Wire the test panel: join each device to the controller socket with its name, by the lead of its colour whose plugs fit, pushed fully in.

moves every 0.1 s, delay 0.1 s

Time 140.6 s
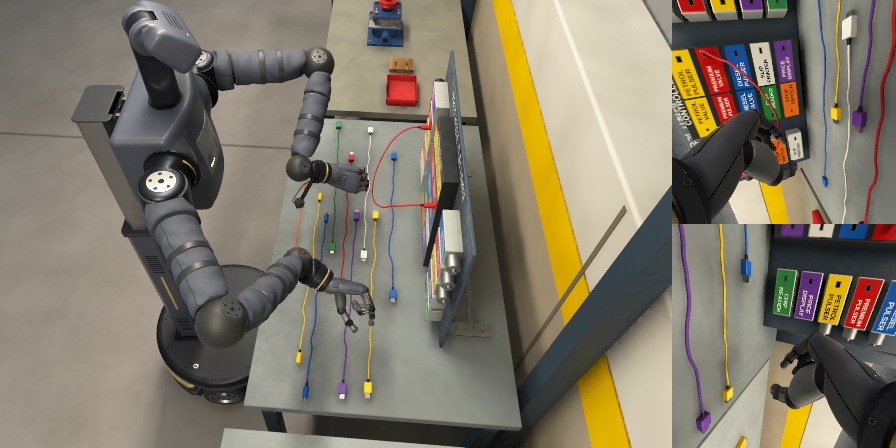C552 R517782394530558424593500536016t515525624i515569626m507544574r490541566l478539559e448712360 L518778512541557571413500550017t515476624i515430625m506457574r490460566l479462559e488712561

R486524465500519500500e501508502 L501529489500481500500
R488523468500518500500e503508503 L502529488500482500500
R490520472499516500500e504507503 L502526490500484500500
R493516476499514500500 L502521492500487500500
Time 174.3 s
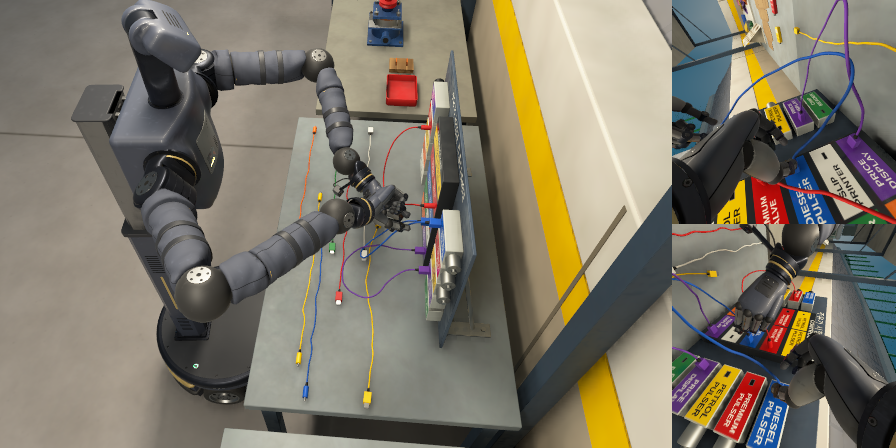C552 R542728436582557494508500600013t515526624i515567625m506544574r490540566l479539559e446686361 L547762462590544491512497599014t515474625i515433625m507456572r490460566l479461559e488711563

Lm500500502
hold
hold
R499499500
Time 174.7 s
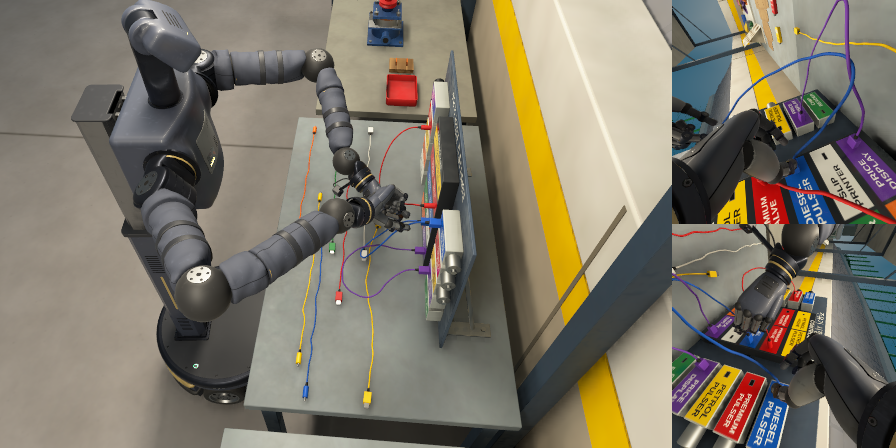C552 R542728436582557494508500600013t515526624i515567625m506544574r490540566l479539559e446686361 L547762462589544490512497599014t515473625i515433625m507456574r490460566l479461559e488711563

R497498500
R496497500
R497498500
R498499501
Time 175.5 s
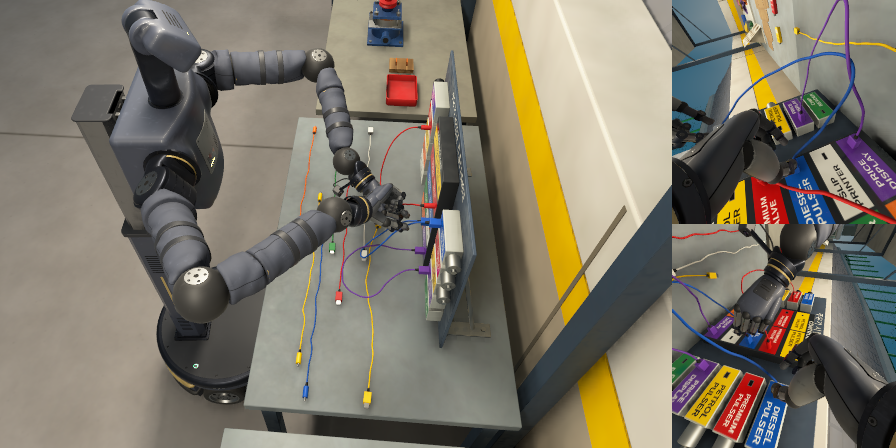C552 R540728436582557494508500600013t515526624i515567625m506544574r490540566l479539559e445686360 L547762462589544490512497599014t515473625i515433625m507456574r490460566l479461559e488711563

L499500500
L497500500
L495500500
L494499499
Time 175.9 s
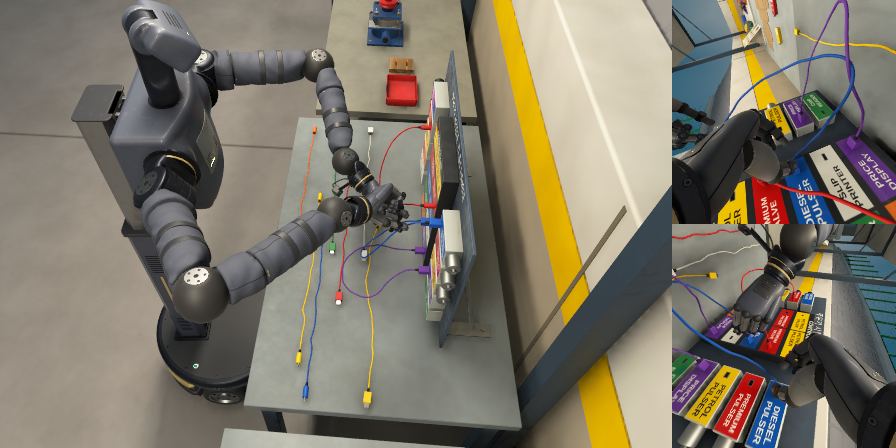C552 R540728436582557494508500600013t515526624i515567625m506544574r490540566l479539559e445686360 L546762462589544490512497599014t515473625i515433625m507456574r490460566l479461559e488711563

L494499499
L494500499
L494500499e500498500
L494500499e500497500
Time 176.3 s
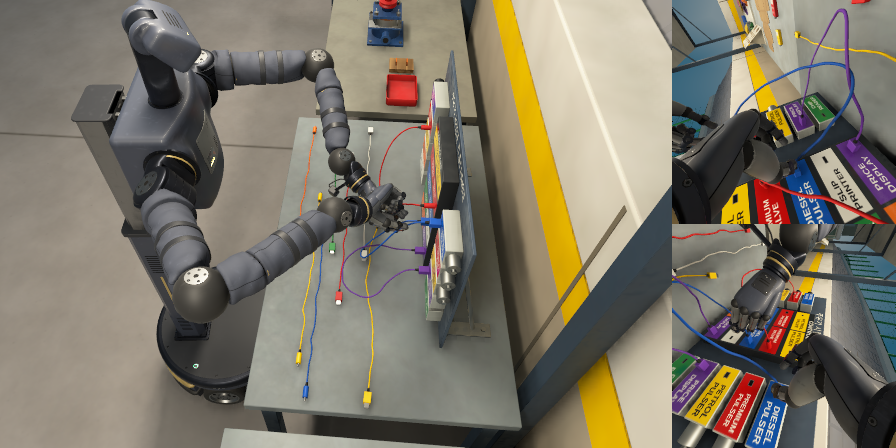C552 R540728436582557494508500600013t515526624i515567625m506544574r490540566l479539559e445686360 L544762461589544490512497599014t515473625i515433625m507456574r490460566l479461559e488711563

L494500499
L494501499
L495499499
L495499499
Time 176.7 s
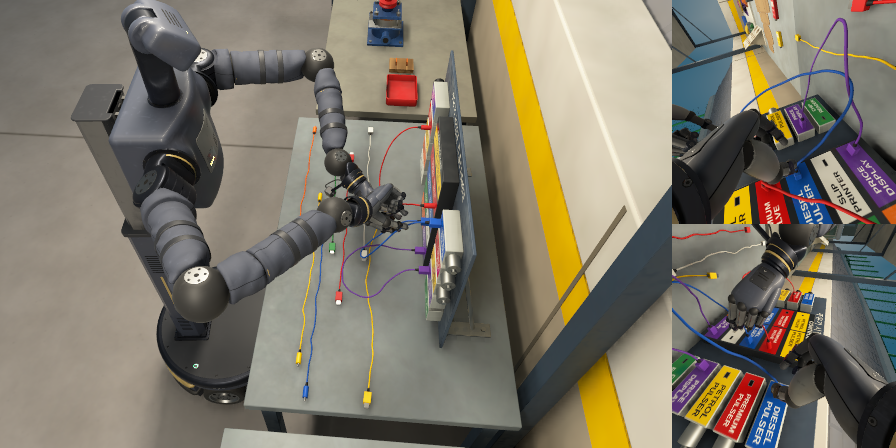C552 R540728436582557494508500600013t515526624i515567625m506544574r490540566l479539559e445685360 L541762461589544490512497599014t515473625i515433625m507456574r490460566l479461559e488711563

L494499499
L494500498
L495500499
L497500499
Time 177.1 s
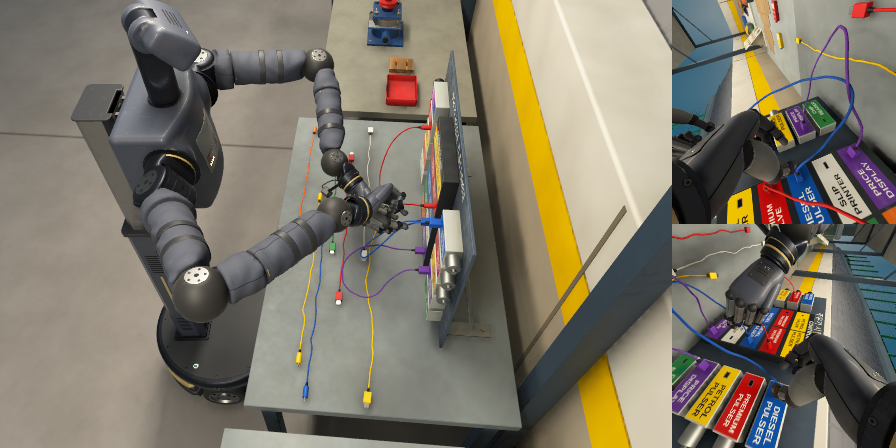C552 R540728436582557494508500600013t515526624i515567625m506544574r490540566l479539559e445685360 L539762460589544490512497599014t515473625i515433625m507456574r490460566l479461559e488711563

L499500500
hold
hold
R498502497500502500500t500498500i500502500 L498501503500498500500t500502500i500498500
R496505493500504500500 L496503505500495500500
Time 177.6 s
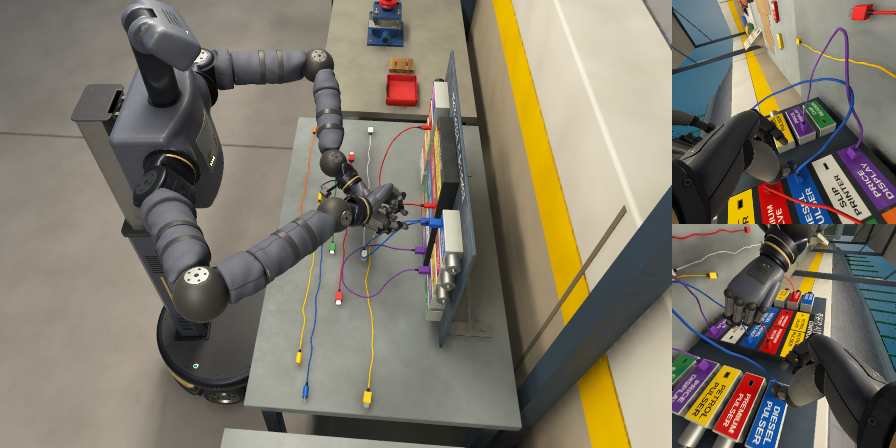C552 R540728436582557494508500600013t515526624i515567625m506544574r490540566l479539559e445685360 L539762460589544490512497599014t515473625i515433625m507456574r490460566l479461559e488711563

R493509488500508500500 L494506509499492501500
R491512483500512500500 L492508512499488501500
R489516478500516500500 L490511516499484501500
R487518475500518500500 L489512517498483501500e499515496
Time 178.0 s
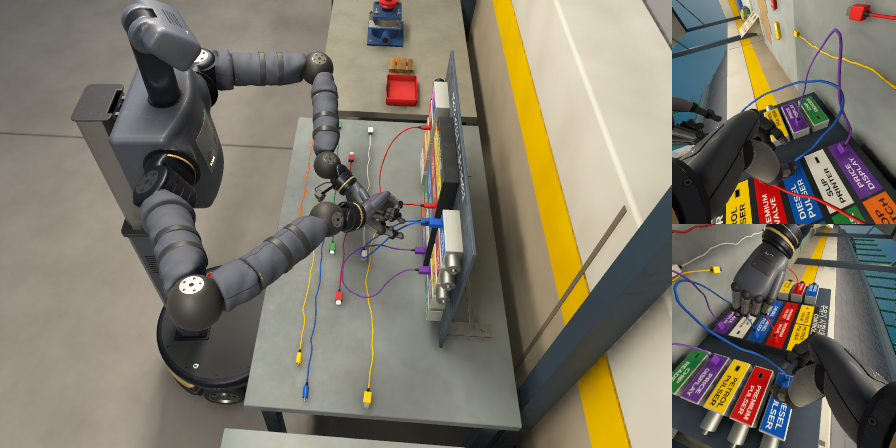C552 R538731431580557485519500598016t515525624i515568625m506544574r490540566l479539559e442690358 L536764464590545500500498600017t515475625i515431625m507456574r490460566l479461559e487715564

R487520473500519500500 L489516519498482501500e498518495
R489522472500519500500 L489519519499481501500
R491525472500519499500 L491523518499481501500
R491530471500519500500 L492527518499481502500
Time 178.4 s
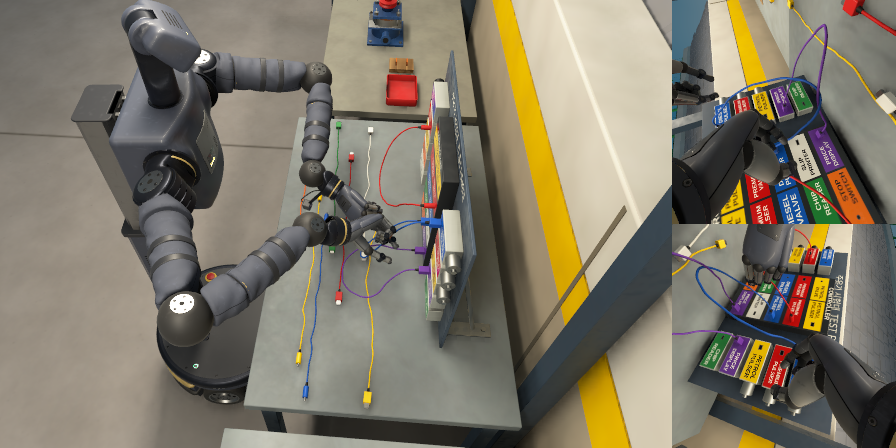C552 R533740419573558464544500590016t515525624i515568625m506544574r490540566l479539559e436698355 L532771473586546523474500597017t515475625i515431625m507456574r490460566l479461559e486723562

R493533470500519500500 L493528518499481502500
R494534470499518500500 L494528518498482501500e494523489
R495534469499518500500e504507501 L496527518498482501500
R495534470500519500500e508506501 L499525519499481501500
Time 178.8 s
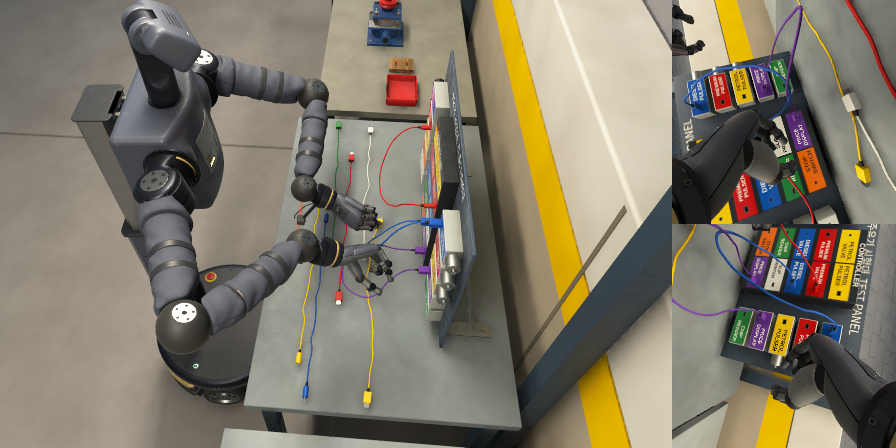C552 R529753405561557445567500574016t515525624i515568625m506544574r490540566l479539559e435703354 L528783481575549544449502586017t515475625i515431625m507456574r490460566l479461559e484734558

R496534470500519500500e510506505 L502522518499481501500
R496534471500519500500 L505520517499482501500
R497533471500519500500 L508518517499482501500
R497533471500518500500 L508516518498482502500
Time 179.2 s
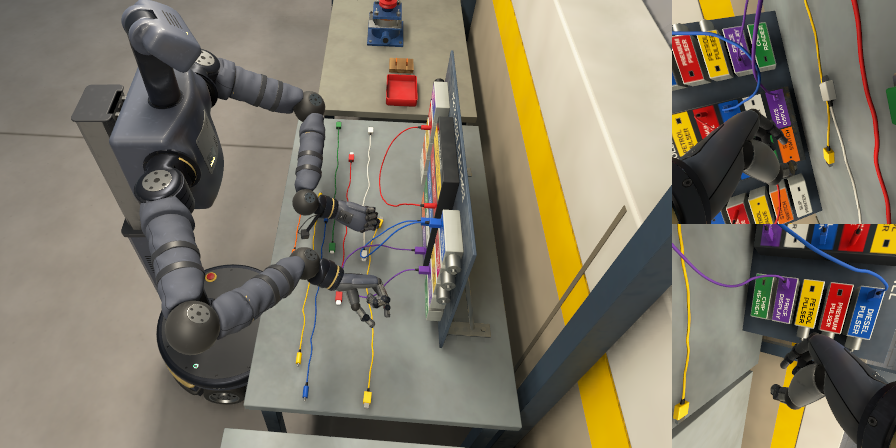C552 R527768392544557431585499553016t515525624i515568625m506544574r490540566l479539559e439706355 L528793490560551561428502569017t515475625i515431625m507456574r490460566l479461559e481742554

R497532471500518500500 L508516518498482502500
R498531473500519500500 L508515517499482501500
R499529476500519501500 L507512516499482501500
R499527477500518501500 L507507514498481501500
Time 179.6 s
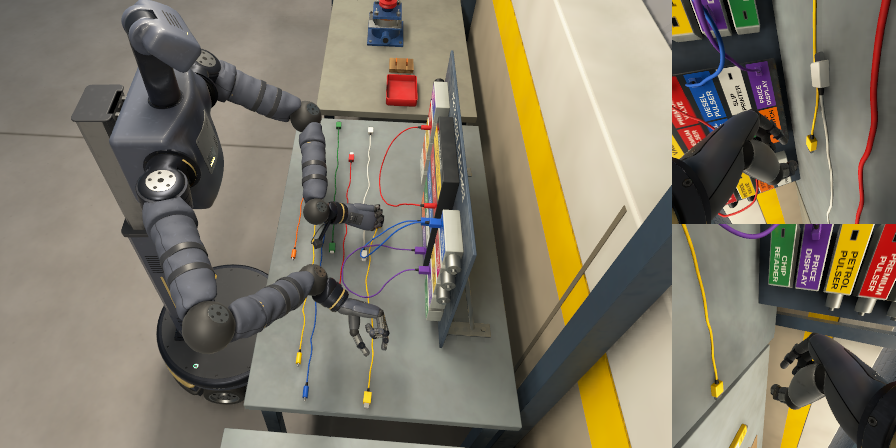C552 R525782379523558422596499528016t515525624i515568625m506544574r490540566l479539559e445711358 L531799498540554574412502547017t515475625i515431625m507456574r490460566l479461559e478748549

R498525479499518500500e519510512 L506501511498481501500e499501485
R498523480499518500500 L504497509499482501500
R499520483500517500500 L502494507499484501500
R499517486500514500500 L501494505499487501500
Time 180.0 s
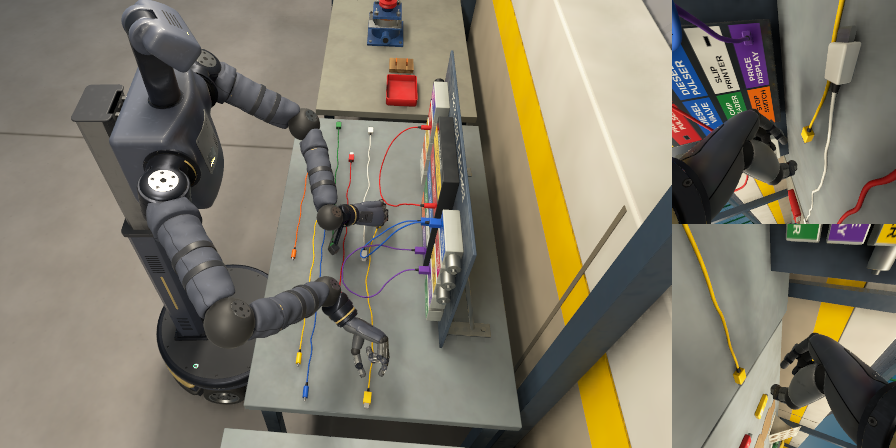C552 R523793369501557418600500501016t515525624i515568625m506544574r490540566l479539559e453716363 L532801503518556581402501521017t515475625i515431625m507456574r490460566l479461559e477749543

R500511491500510500500 L501495504499491501500
R500506494500506500500 L501496502499494500500
R500503497500503500500 L501498501500497500500
L500499501
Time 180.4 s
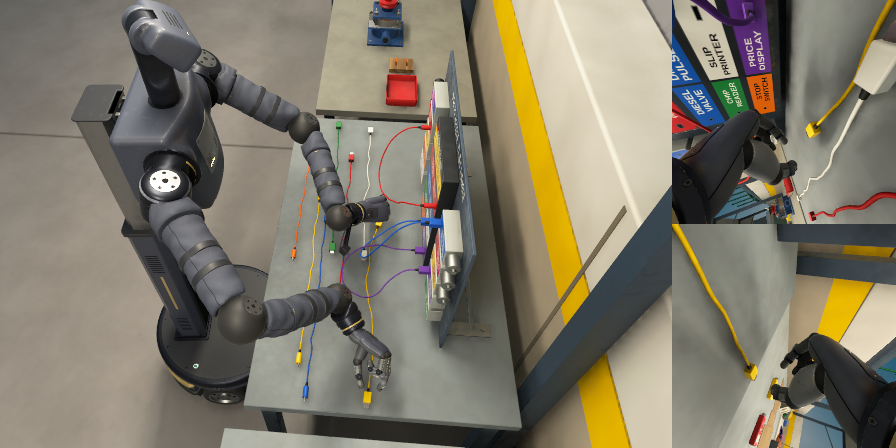C552 R523798365488557419599500485016t515525624i515568625m506544574r490540566l479539559e456719366 L532799505505558582400500506017t515475625i515431625m507456574r490460566l479461559e477749540

hold
L500500500500500500500
L500500500
hold
R500500500
R499503500 L500502498500503500500
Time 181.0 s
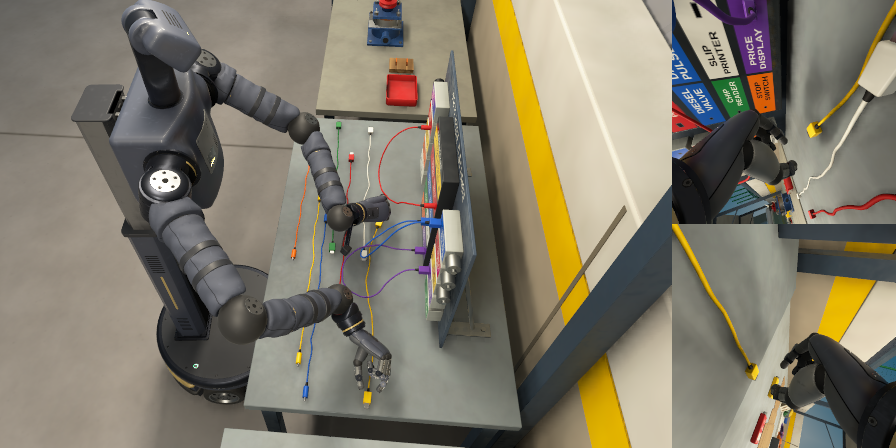C552 R523799365487557419599500484016t515525624i515568625m506544574r490540566l479539559e457719366 L532799505504557582400500505017t515475625i515431625m507456574r490460566l479461559e477749539

R499506500 L501506494500506500500
R499510500500499500500 L501510490500511500500
R499513500500498500500 L502513487500515500500
R499515500 L502514487500516500500
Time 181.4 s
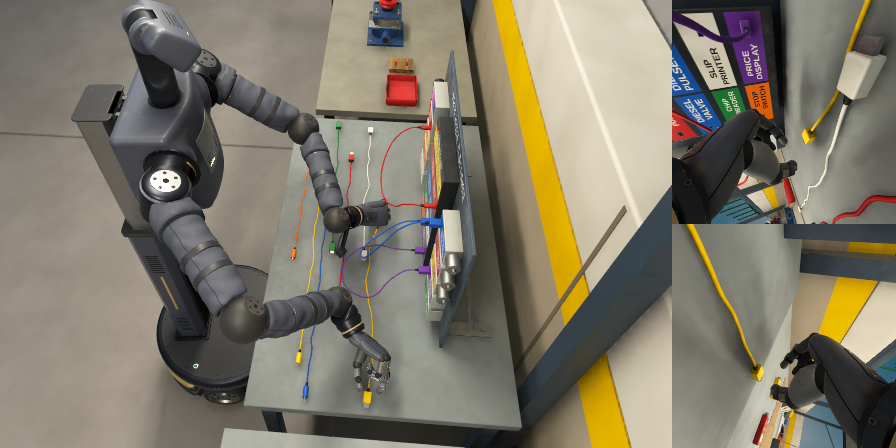C552 R522802364488557419599500485016t515525624i515568625m506544574r490540566l479539559e457721367 L533802502514557581401500517017t515475625i515431625m507456574r490460566l479461559e477750540

R499514500500499500500 L502515489500514500500
R499514501e505505505 L501515493499510500500
R500514500500499500500 L500514496499505500500
R500511500 L500511498e499501497
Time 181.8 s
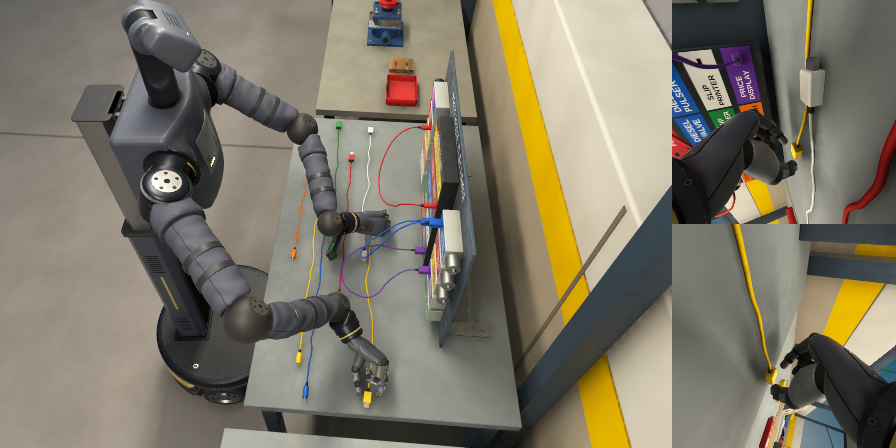C552 R522808364489557419599500486016t515525624i515568625m506544574r490540566l479539559e458723368 L534808498528557577406500534017t515475625i515431625m507456574r490460566l479461559e476751541

R500508500 L500507499
hold
hold
L500500501
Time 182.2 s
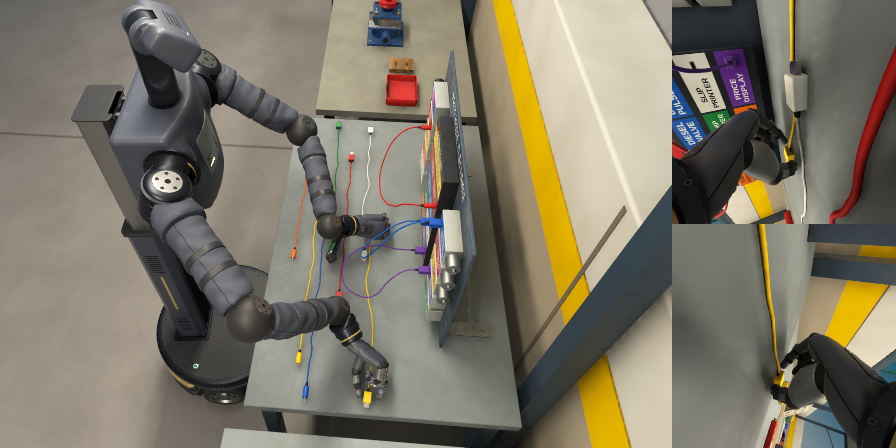C552 R522811364489557419599500487016t515525624i515568625m506544574r490540566l479539559e459725370 L534811497528558577406500534017t515475625i515431625m507456574r490460566l479461559e475752540

hold
hold
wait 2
Rt500506500i500496500 L500500500t500494500i500505500
hold
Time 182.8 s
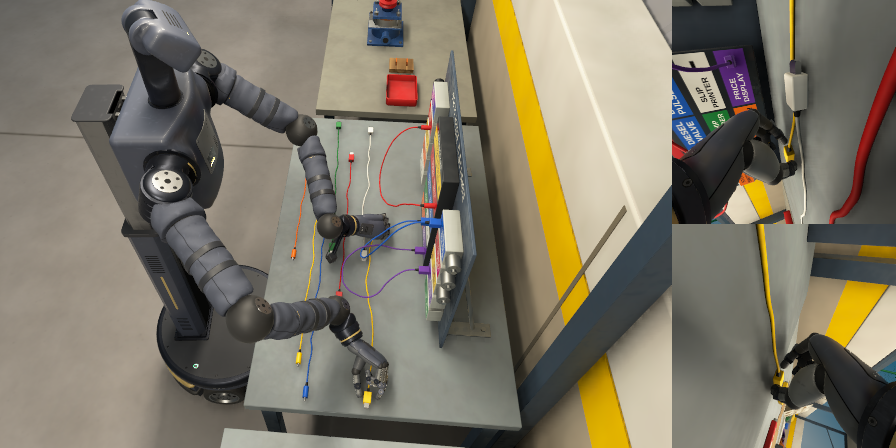C552 R522811364489557419599500487016t515525624i515568625m506544574r490540566l479539559e459725370 L535811498528558577406500534016t515475625i515431625m507456574r490460566l479461559e475752541

Rt500505500i500496500 Lt500494500i500505500
Rt500505500i500496500 Lt500495500i500505500
Rt500504500i500496500 Lt500495500i500505500
Rt500505500i500495500 Lt500498499i500503499
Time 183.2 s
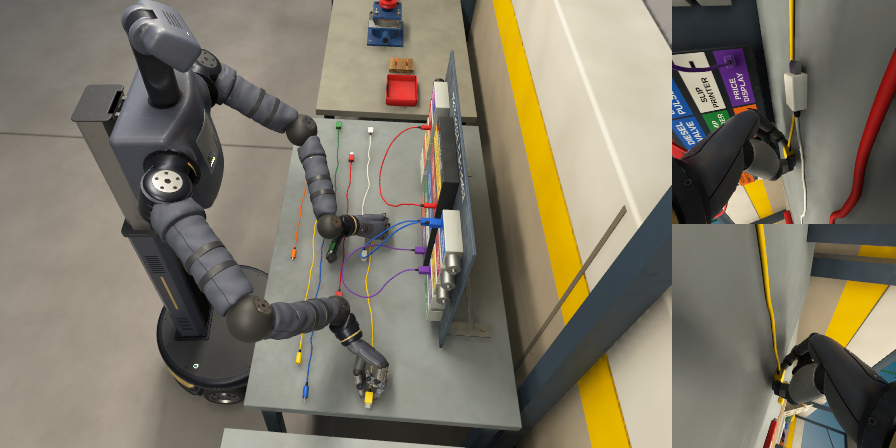C552 R522811364489557419599500487007t515531625i515564625m506544574r490540566l479539559e459725370 L535811498528558577406500534007t515469625i515437626m507456574r490460566l479461559e475752541

Rt500505498i500495498 Lt501492497i501508497m500501498r500500499l500500499
Rt501510496i502490496m500500497r500500497l500501498 Lt501486495i502513495m500500497r500500497l501500497
Rt502515494i503485494l501500497 Lt502484495i503514495m500500497
Rm500500497r500500497l501500497 Lm500500497r500500497l501500497
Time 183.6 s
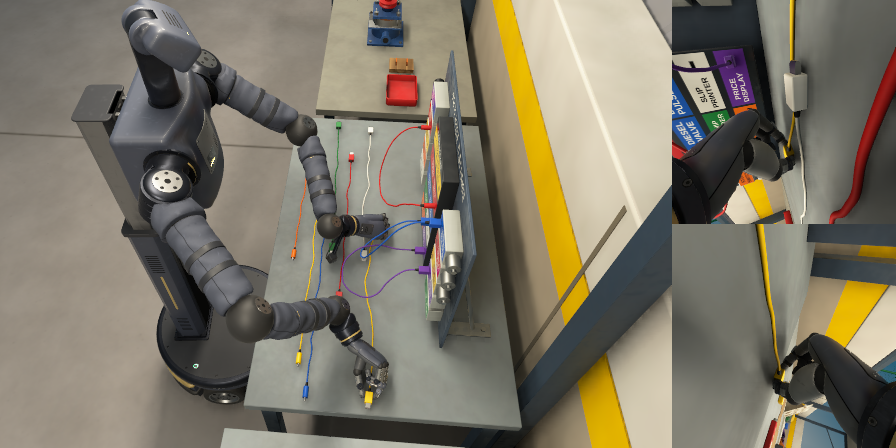C552 R522811364489557419599500487005t515533624i516562625m506544572r490540564l479539558e459725370 L535811498528558577406500534005t515468624i515439625m507456572r490460564l479461557e475752541

R499498501m500500497r500500497l501501498 L500498500i502514495m500500497r500500497
R500495502i501487496m500500497r500500497l501500498 L499496499m500500497l500500498
R501491503m500500497r500500497l500500498 L499492498m500500497r500500497l500500498
R501486505500499500500 L499488497500501500500
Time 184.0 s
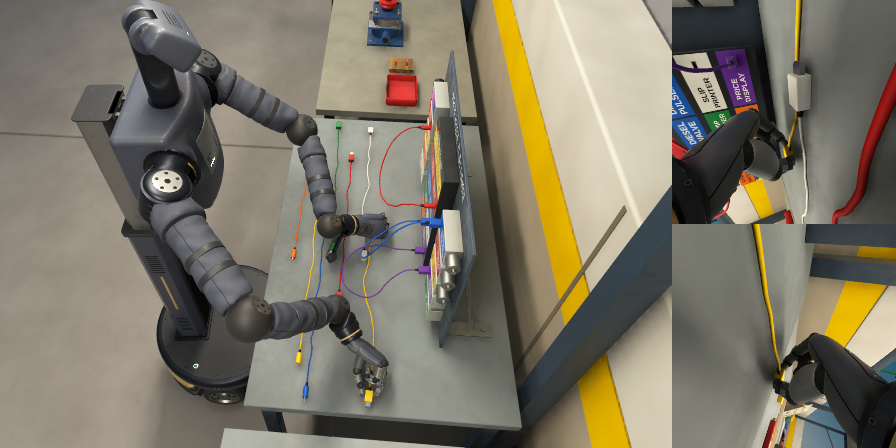C552 R522810365489557419599500487004t515533624i515562625m506544569r490540561l479540555e459725369 L534810497528558577406500534005t515467624i515439625m507456568r491460561l479461555e476752541

R502483508500496500500i502486495m500500497r500501497l500500498 L498482495500502500500m500500497r499499497l500499498
R504482512500492500500 L496477492500504500500
R505483515500488500500t501513496m500500497l500501498 L495473490500507500500m500500497l500499498
R506485517500485500500m500501497r499501498 L494472488500511500500
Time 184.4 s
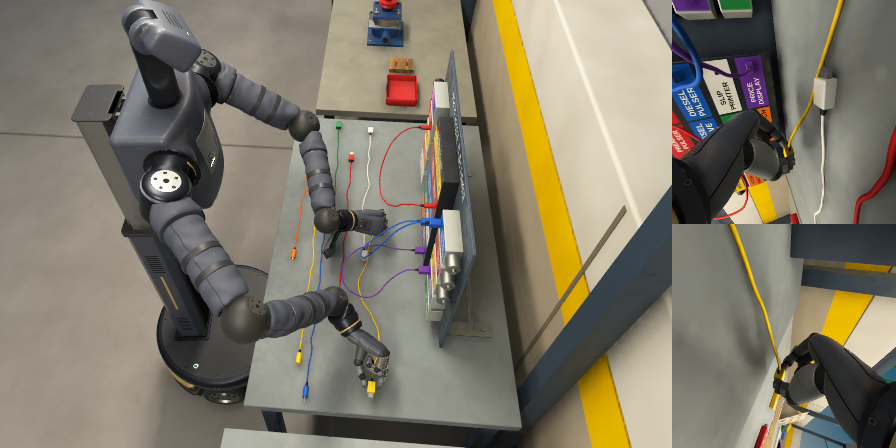C552 R524803369496557418600500495004t515533624i515562625m506544565r490541558l479540553e457721367 L533801494532558575408500539005t515467624i515439625m507456565r490459558l479460552e477749542

R507487518500482500500e493488493 L494470487501513500500m500499498r500499499l500499499e510483512
R508487519500481500500 L494469486501515500500
R509487520500481500500t501514496r500502499l500501499 L494468486500515500500
R510487521500482500500 L494468486500515500500r500498499
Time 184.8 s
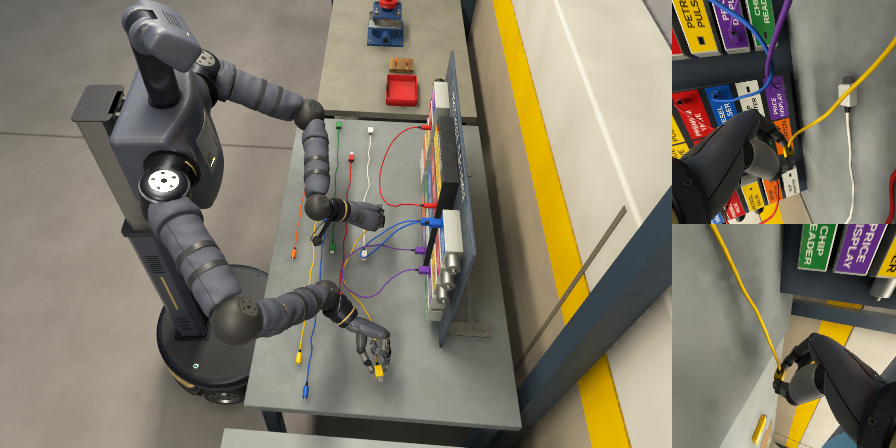C552 R528797377517557420598500521005t515533624i515562625m507545563r490541556l478541552e454717364 L532789488546557568418500557006t515467624i515439625m507455563r490459557l478459551e481743547

R513485523500481500500 L497467486500515500500
R515484525500481500500 L500466486500515500500e508478510
R516483525501481500500 L502465486500515500500e508476510
R516483525501481500500 L504464485500515500500e508475510
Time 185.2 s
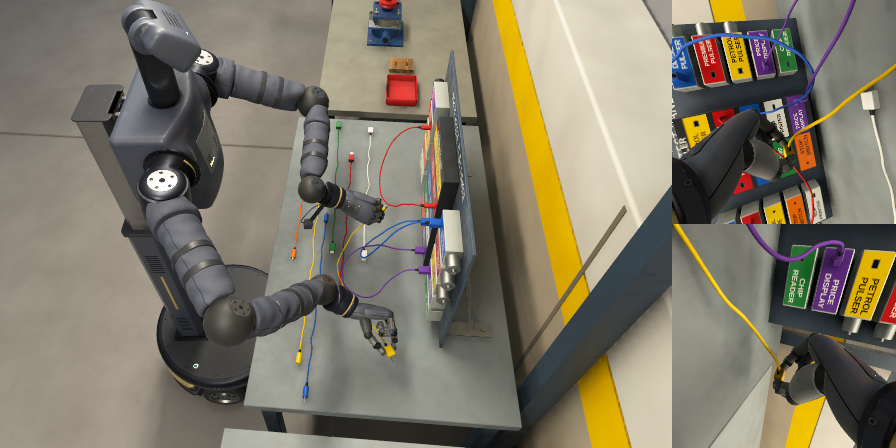C552 R535790387539557428588500547005t515533624i515562625m507545563r490543556l478542551e452714362 L531774482560557556432500574006t515467624i515439625m507455563r490457556l478459551e484735552

R517483525500481500500 L507463486500515500500
R518483525500481500500 L509463486499515500500
R518482525500481500500e503488501 L511464487499515500500
R517482525500482500500 L513466488500515500500
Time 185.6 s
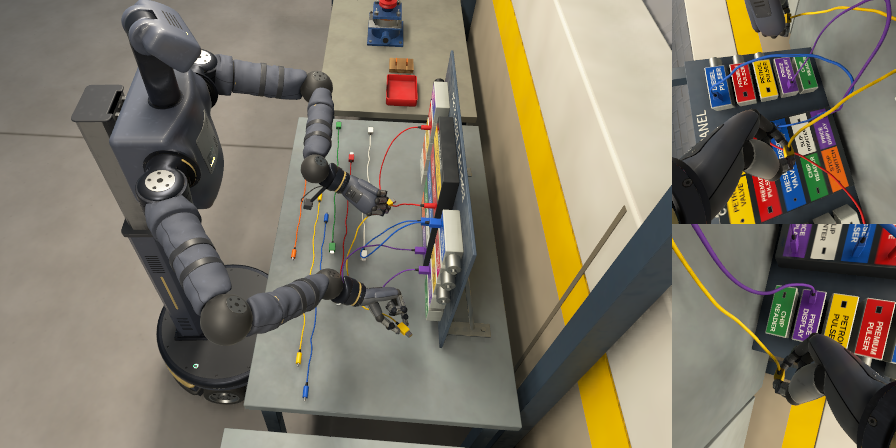C552 R543783398557557441571500570005t515533624i515562625m507545563r490543556l478542551e451710361 L535759475571557541450500587006t515467624i515439625m507455563r490457556l478459551e487725556

R516482526500482500500 L515467488500515500500
R514482527501481500500 L517469489500515500500
R511480529501481500500 L518470490500515500500
R507481531500481500500 L518472492500516500500
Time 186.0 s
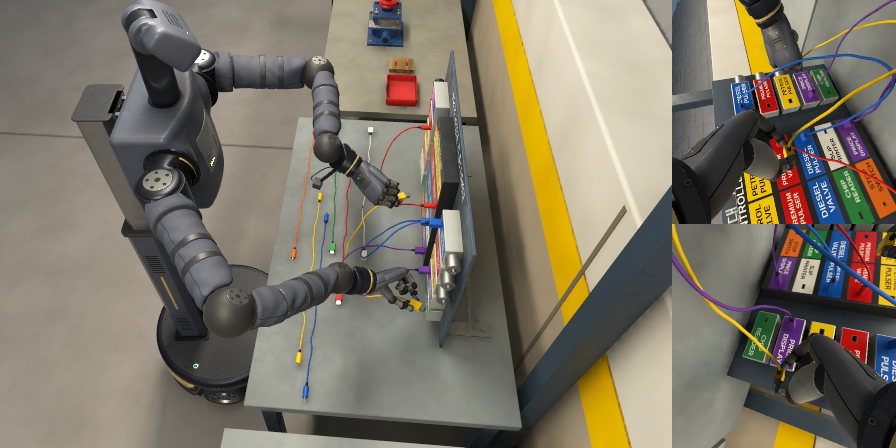C552 R550775410571557459550500587005t515533624i515562625m507545563r490543556l478542551e453705362 L542745469578557524471499596006t515467624i515439625m507455563r490457556l478459551e488716560

R504481534500481500500 L517475493500516500500e500478509
R502480536500481500500 L517477494499515500500e500478507
R501481534500482500500 L515479494499514500500
R501484530501485500500 L513482495500513500500
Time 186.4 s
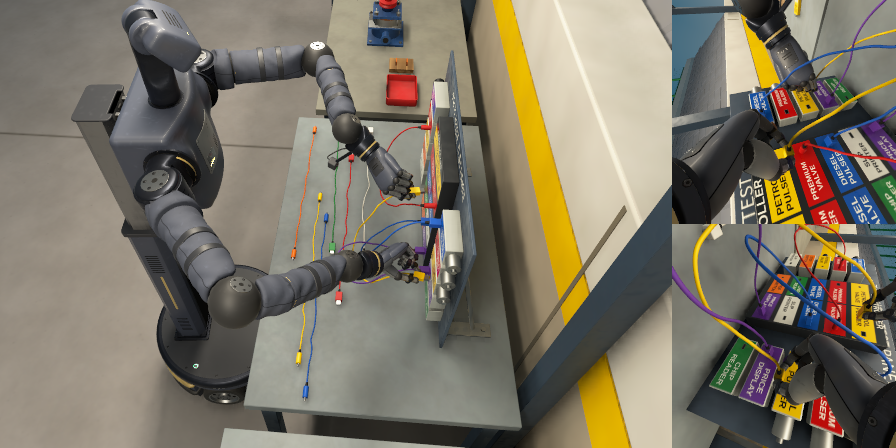C552 R551767426580557480524501597005t515533624i515562625m507545563r490543556l478542551e456700365 L549734465582557506493500600006t515467624i515439625m507455563r490457556l478459551e488706563

R501488523501488500500 L510486497500510500500
R500491515500492500500 L507490498499506500500
R499495508500495500500 L504495499499504500500
R500497504 L501498499
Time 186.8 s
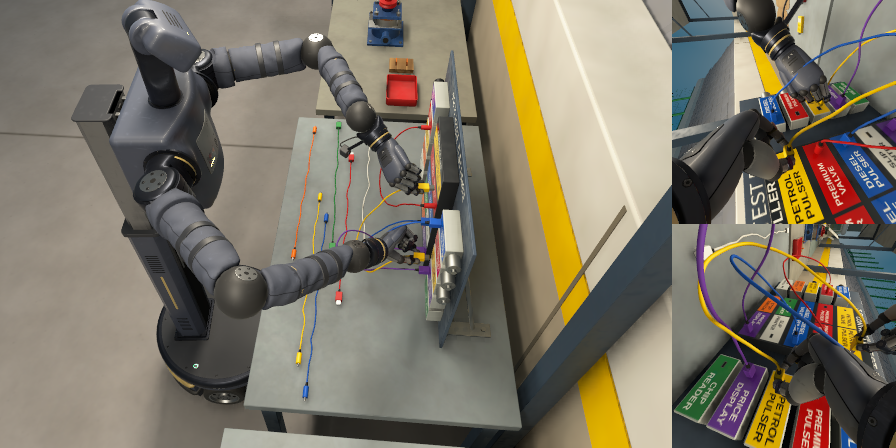C552 R552762435582557493508500600005t515533624i515562625m507545563r490543556l478542551e459696367 L553729463582557495506500600006t515467624i515439625m507455563r490457556l478459551e488701564

R500499501
R500500501
hold
hold
hold
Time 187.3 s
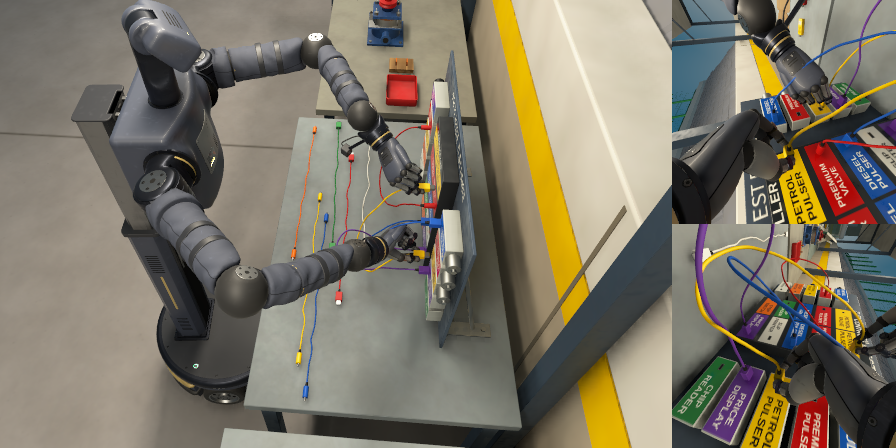C552 R552762436582557494507500600005t515533624i515562625m507545563r490543556l478542551e460695368 L553729463582557494507500600006t515467624i515439625m507455563r490457556l478459551e488700564

R502500498501499500500 L503499500
R504500497502498500500 L505499500
R505499498502499500500 L506499499500499500500
R504499501 L504499498
R503499499 L503499502
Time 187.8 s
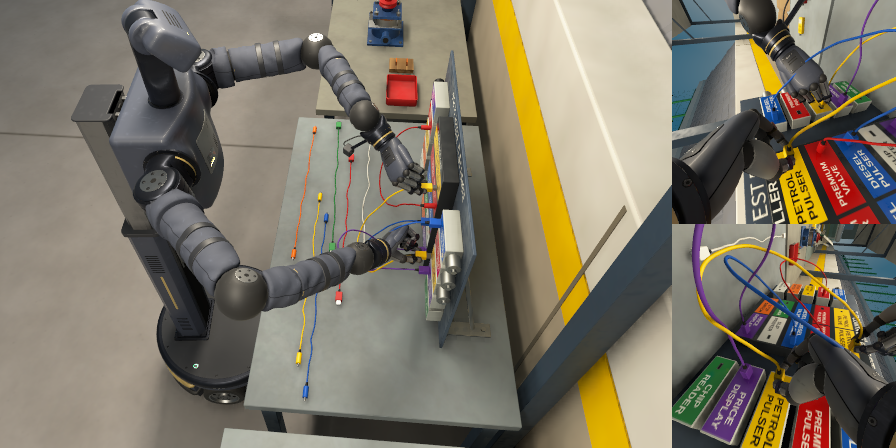C552 R553762435582557497506498600005t515533624i515562625m507545563r490543556l478542551e460697367 L555729463582557495506500600006t515467624i515439625m507455563r490457556l478459551e488700563

R501499496 L502500505
R501499499 L501500502
R501500504 L501500496
R502501501 L502501499
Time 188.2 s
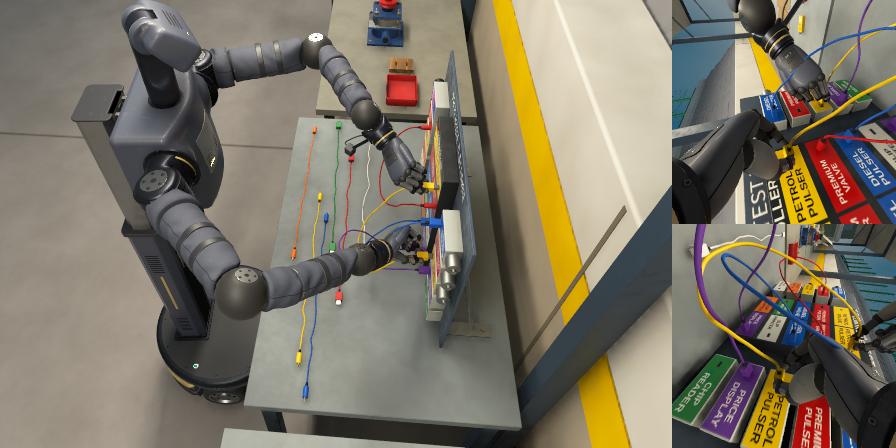C552 R554762435582557497506498600005t515533624i515562625m507545563r490543556l478542551e460697367 L556729464582557495506500600006t515468624i515439625m507455563r490457556l478459551e488700563

R501501496 L502501504
R501500498 L501500502
R502499503 L501499498
R503500503 L503500498
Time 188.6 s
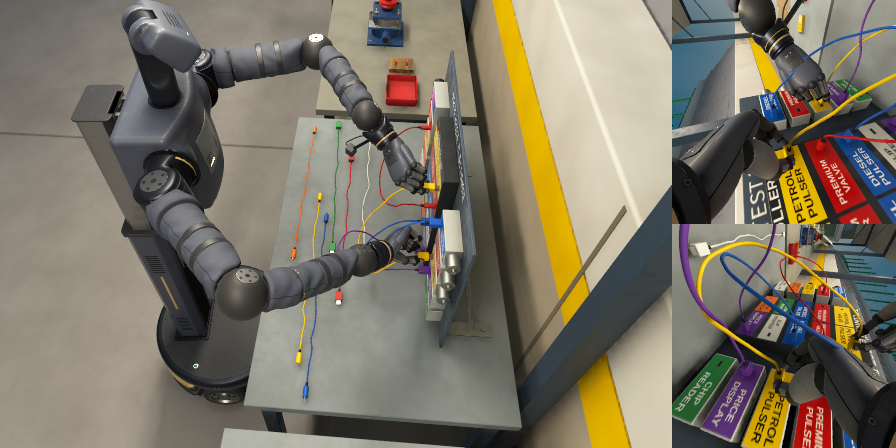C552 R554762434582557497506498600005t515533624i515561625m507545563r490543556l478542551e460697367 L556729463582557495506500600006t515468624i516439625m507455563r490457556l478459551e488700563

R504500500 L504500500
R505500498 L506501501
R507500498 L507501502
L507502502
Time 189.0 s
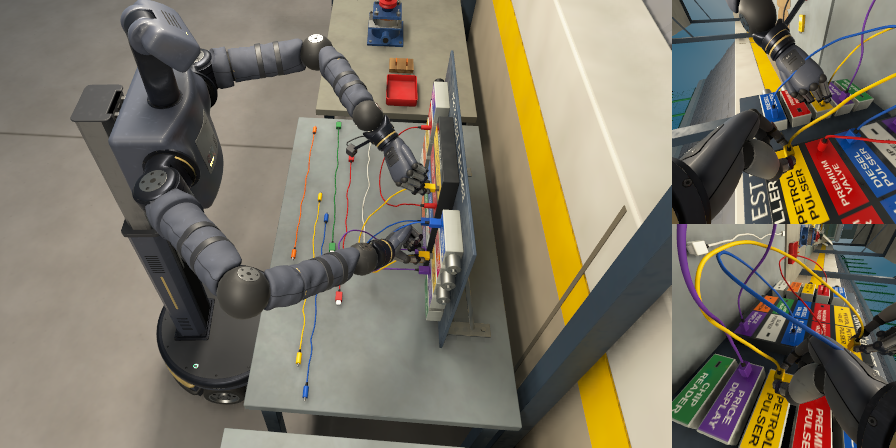C552 R555762435582557497506498600005t515533624i515561625m507545563r490543556l478542551e461697368 L557729463582557495506501600006t516468624i516439625m507455563r490457556l478459551e488700562

hold
hold
hold
hold
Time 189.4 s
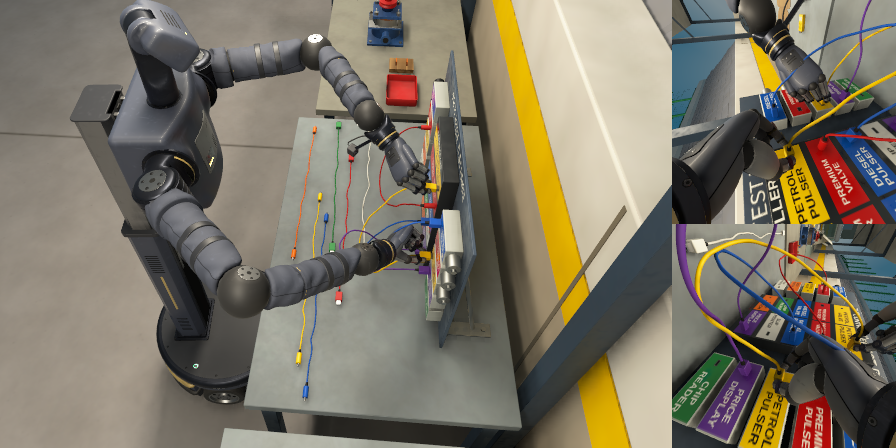C552 R556762435582557497505498600005t515533624i516561624m507545563r490543556l478542551e461697368 L558729463582557494506501600006t516468624i516439625m507455563r490457556l478459551e488700562

hold
R505501499500499500500t502518494i503484495 L506502502t502480493i503517494
R507502498500498500500t503529487i505474488m500500501r500500501l500500501 L508502503501502500500t503470487i505527488m499500501r500500501
R510502496499495500500t504534484i506469485 L511503505501506500500t504466484i506531485
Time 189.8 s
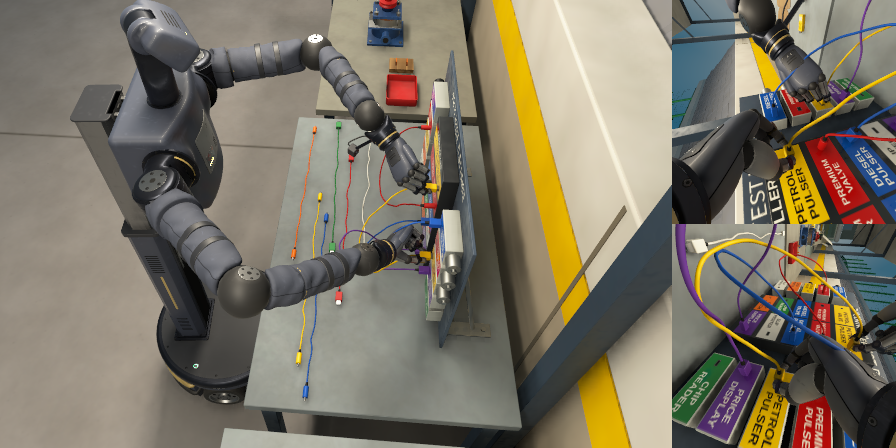C552 R556762435582557498505497600005t515533624i516561625m507545563r490543556l478542551e461697368 L558729463582557494506501600005t516467624i516439625m507455563r490457556l478459551e488700562

R512502495499492500500i506468484 L514503506501508501500i506532484r499500500
R514501496499497504500m500500499r500500499l501500499 L516502504502503504500m500500499
R516501498499504506500 L518502501502496506500t503467484r500500499
R517502500498508501500 L518505500502492501500
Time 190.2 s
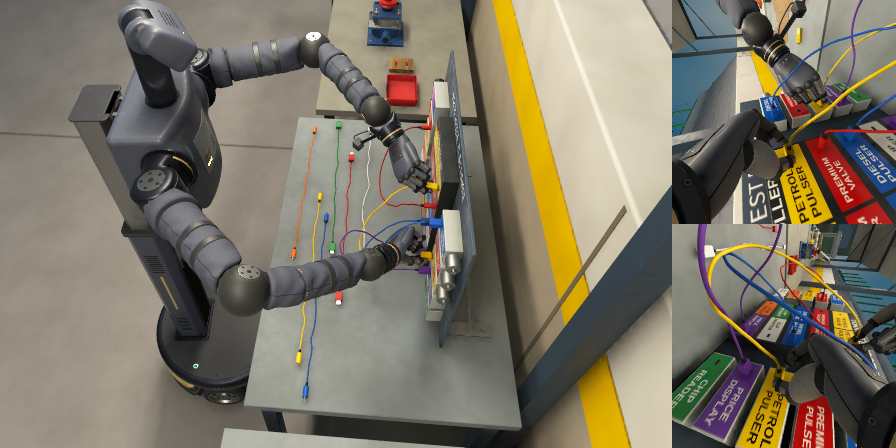C552 R557762434580559503497498600004t516534624i516561625m507545563r490543556l478542551e463697370 L559728464580559489515499599004t517466624i516439625m506455563r489457556l478459551e488699562

R517505500498508494500 L518507500501492495500e501496493
R514507498499502491500 L517509502500497491500e500500501
R513506494499496492500 L514509504500503492500
R515505495500496498500 L516507506500504498500
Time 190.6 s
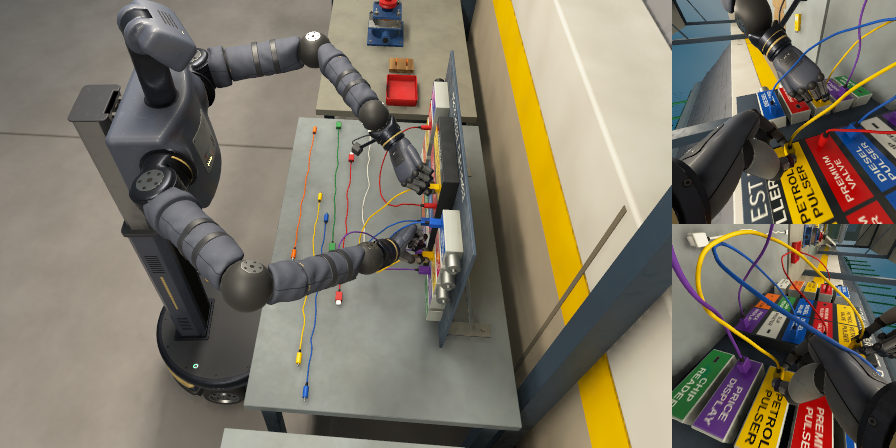C552 R558762435583556497504500600004t518534624i516561624m507545562r490543556l478542551e463698370 L560729463583556495508497600004t518466624i516439625m506455562r490457556l478459551e489697560

R516502495500499504500 L517505505500501505500
R516502495500501505500 L517504504
L517505503501499502500
R516503496
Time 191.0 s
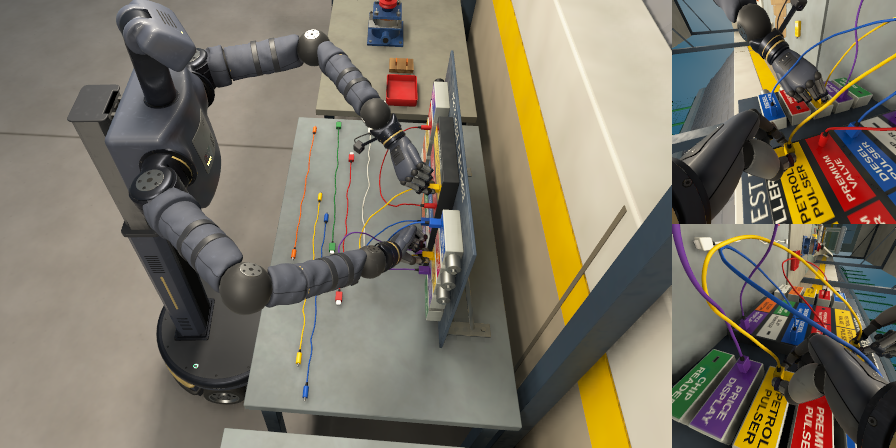C552 R558762434582557501499500600003t518535623i516562625m507545562r490543556l478542551e463697370 L560729463582557491512498599003t519465623i516438625m506455562r490457556l478459551e488696560

hold
R514503496t501525489i505475489 L515505503t500475490i504526489
R507501498t500509497i501491497 L507502502t500491497i501509497
R500500500t500499500i500501500 L499500500t500501500i499500500e498494505
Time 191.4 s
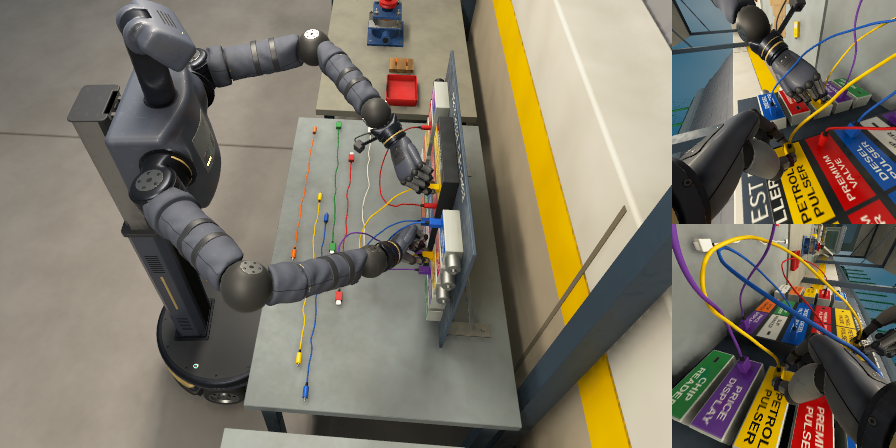C552 R558762434582558501499500600003t519535623i515562625m507545562r490543556l478542551e464697371 L560728463582557491512497599004t519465623i517438625m506455562r490457556l478459551e488696560

R494499501t500497500i500501500 L492500500t499502500i499499500e498494506
R488499501t500497500i501502500 L487499501t499503500i499498500e498497507
R481497498t500498500i500502500 L479498502t499503500i499498500e498497508
R479494494 L475495502t500502500e497498511
